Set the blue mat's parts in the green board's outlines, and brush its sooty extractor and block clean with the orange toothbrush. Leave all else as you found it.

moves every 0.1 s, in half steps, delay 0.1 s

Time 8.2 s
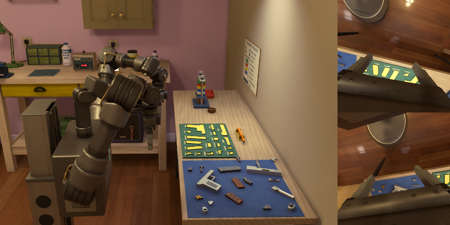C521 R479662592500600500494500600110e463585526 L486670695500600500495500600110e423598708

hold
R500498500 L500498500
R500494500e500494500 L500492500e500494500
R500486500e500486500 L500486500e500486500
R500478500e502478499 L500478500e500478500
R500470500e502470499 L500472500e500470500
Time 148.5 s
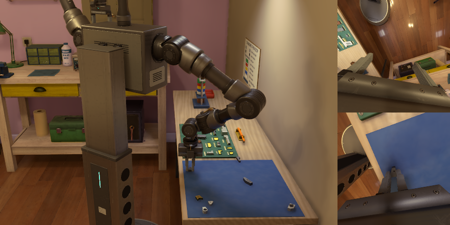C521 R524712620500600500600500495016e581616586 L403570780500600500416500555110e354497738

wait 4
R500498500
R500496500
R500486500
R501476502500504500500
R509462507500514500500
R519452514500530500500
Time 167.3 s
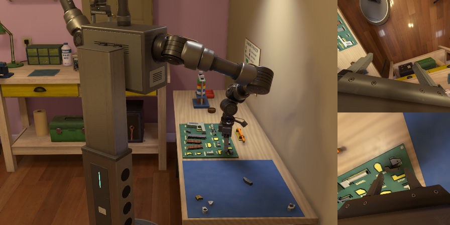C521 R574704666500600500477500403057e597602619 L403570780500600500416500555110e354497738

hold
hold
R500508500
R498516501
R498524501
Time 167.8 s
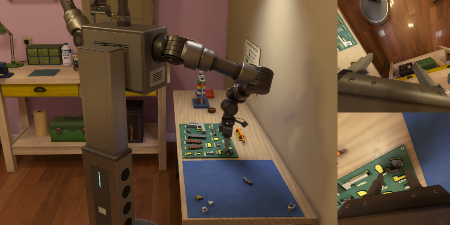C521 R574706666500600500477500403057e596603620 L403570780500600500416500555110e354497738

R498526501
R500522500
R500514500
hold
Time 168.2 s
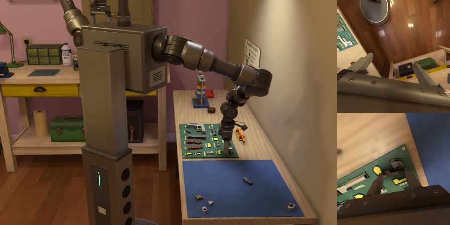C521 R574710666500600500477500403057e595605621 L403570780500600500416500555110e354497738

hold
R500502500500500500478
hold
hold
hold
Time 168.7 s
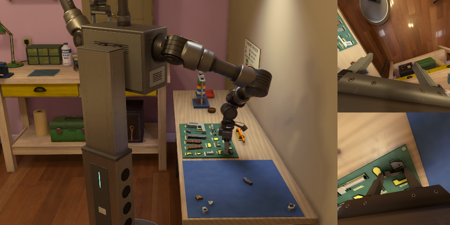C521 R574710667500600500477500403044e595605621 L403570780500600500416500555110e354497738

hold
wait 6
R499500498
R499498498
R499492498
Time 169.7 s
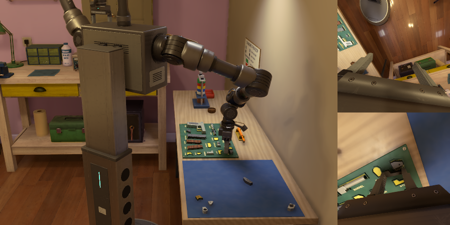C521 R574710666500600500477500403043e595605620 L403570780500600500416500555110e354497738

R500486500500498500500
R493482498500494500500
R484482498500488500500
R474488495500480500500
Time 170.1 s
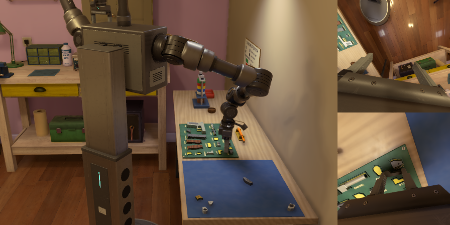C521 R573708666500600500479500402043e596604620 L403570780500600500416500555110e355497737

R467494494500476500500
R467498492498476501500
R469502493498478501500
R477504496500482500500
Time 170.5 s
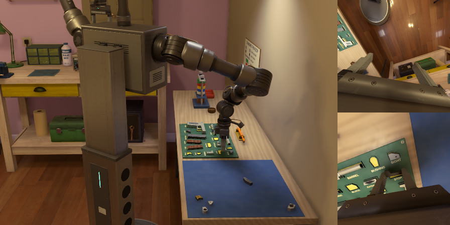C521 R567706665500600500494500400043e596605621 L403570780500600500416500555110e355497737

R484508498500488500500
R493506498
R497506499
hold
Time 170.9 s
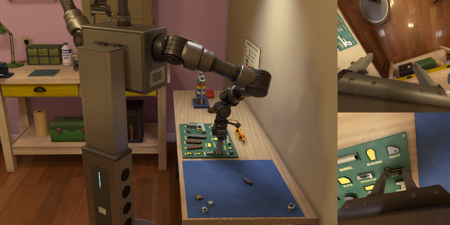C521 R565708664500600499501499400043e595606622 L403570780500600500416500555110e354497737

hold
hold
R500502500
R497506499500498500500
R497508499
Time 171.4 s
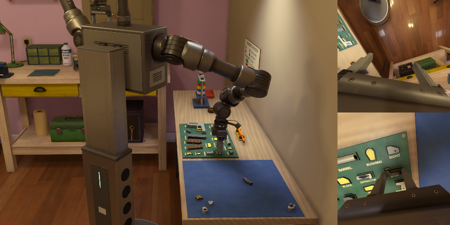C521 R565708664500600499501499400043e595606622 L403570780500600500416500555110e354497738

R500510500
R500508500
R500506500
hold
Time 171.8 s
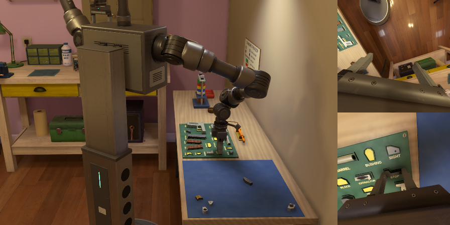C521 R564710665500600500502500400043e595607622 L403570780500600500416500555110e354497738

R499504498501500502500
hold
hold
hold
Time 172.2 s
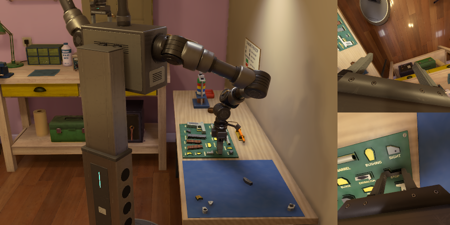C521 R564710665500600501502501400043e595607621 L403570780500600500416500555110e354497738

R500500500500500500500
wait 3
R500500500500500500522
hold
hold
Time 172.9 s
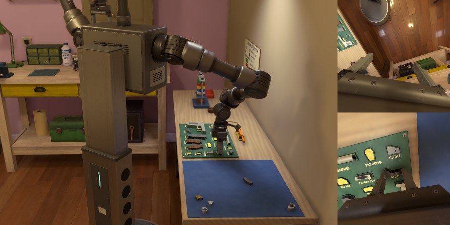C521 R564710665500600501502501400063e595607621 L403570780500600500416500555110e354497737

hold
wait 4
R500496500
R500488500
R502476495
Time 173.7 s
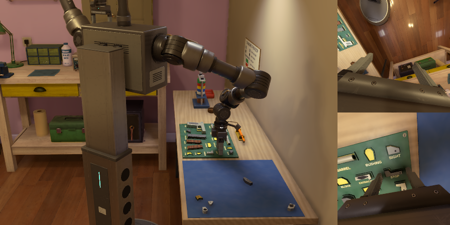C521 R564709665500600501502501400065e595607621 L403570780500600500416500555110e354497737

R505460481498496501500
R511452461498492501500
R519452434500486500500
R527462410500482500500
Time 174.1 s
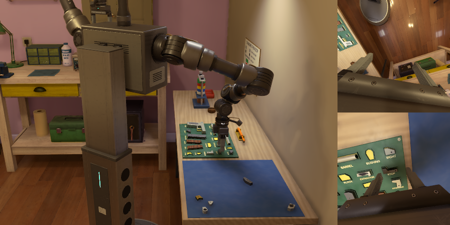C521 R567700656500600500508500400065e597600614 L403570780500600500416500555110e354497738

R532476395500478500500
R533486388500476500500
R535494387500474500500
R535498387500476500500
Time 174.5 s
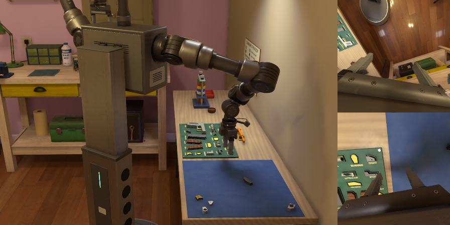C521 R573697638500600500521500402065e595590593 L403570780500600500416500555110e354497738

R535500387500476500500
R533500388500476500500
R535502387500474500500
R534506390500476500500
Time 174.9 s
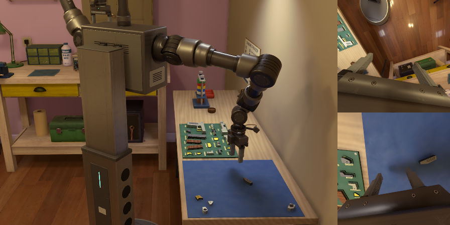C521 R579698617500600500537500407065e590579578 L403570780500600500416500555110e354497738

R533510394500478500500
R529518405500480500500
R524526424500482500500
R517532444500486500500
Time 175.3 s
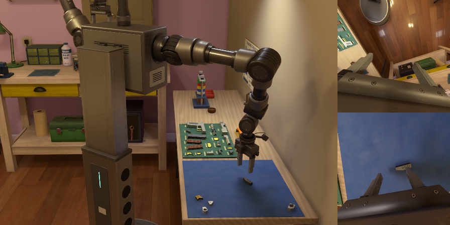C521 R585701599500600500549500413065e587574573 L403570780500600500416500555110e354497738

R511534468
R505528485
R501518497
hold
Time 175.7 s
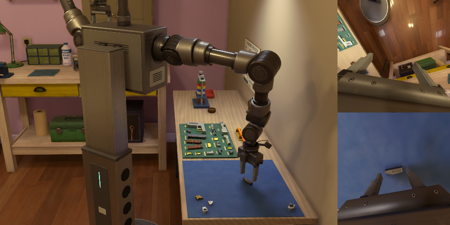C521 R587706594500600500552500415065e588577574 L403570780500600500416500555110e354497738

hold
hold
R498506501
R499514503
R499524503
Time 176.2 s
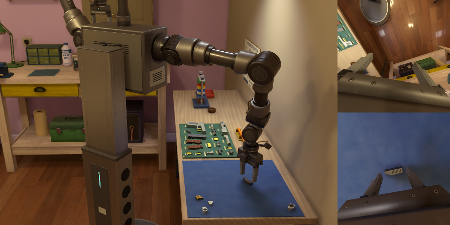C521 R586707594500600500552500414065e588578575 L403570780500600500416500555110e354497738

R501526502
R500520500
R500512500
hold
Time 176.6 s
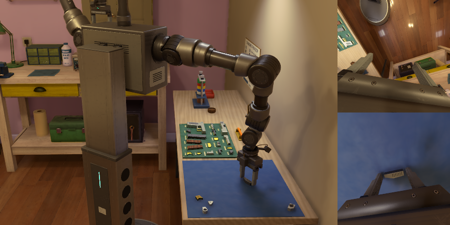C521 R587711595500600500552500414065e589581576 L403570780500600500416500555110e354497738

hold
hold
R499500498500500500478
hold
hold
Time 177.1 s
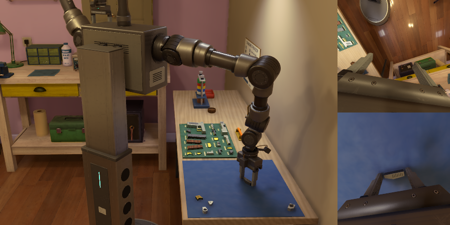C521 R586712595500600500552500414058e589581576 L403570780500600500416500555110e354497738

hold
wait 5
R500498500
R500496500
R501486502
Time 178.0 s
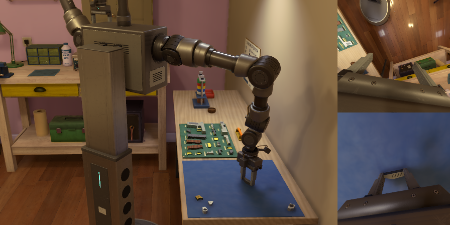C521 R586711595500600500552500414051e589581576 L403570780500600500416500555110e354497738

R500474504500498500500
R493456516500488500500
R487444533500474500500
R479444556500456500500
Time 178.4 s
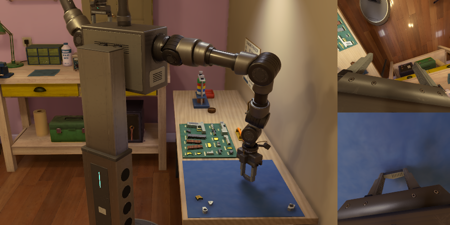C521 R585704597500600500558500419051e588576574 L403570780500600500416500555110e355497738

R475456572500442500500
R470472583500432500500
R469484585500430500500
R470492587500428500500
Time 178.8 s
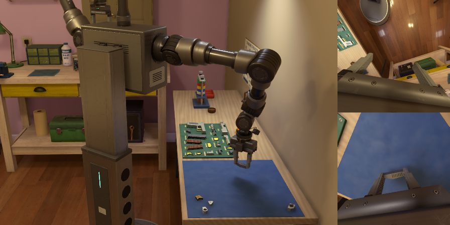C521 R579698614500600500588500453051e589577576 L403570780500600500416500555110e355497737

R470496587500428500500
R468498588500428500500e525542559
R468500588500428500500e524546566
R470500587500430500500e524544570
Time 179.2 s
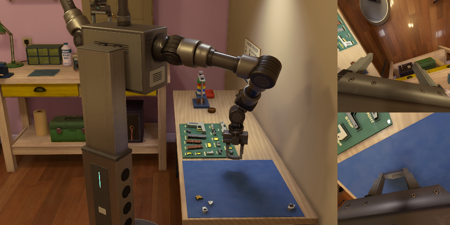C521 R574697628501600500600499494051e593585586 L403570780500600500416500555110e355497737

R467500586498430501500
R468500588500430500500
R468500588500428500500
R468500588500428500500
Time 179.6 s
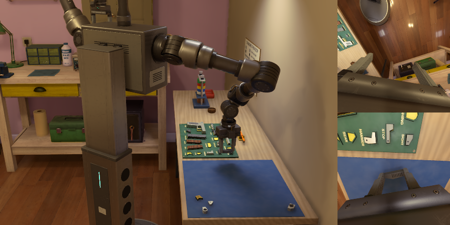C521 R567697646500600500590500545051e596594600 L403570780500600500416500555110e354497738

R468498588500428500500
R468500588500428500500
R469500585500430500500e502524603
R469502585500430500500
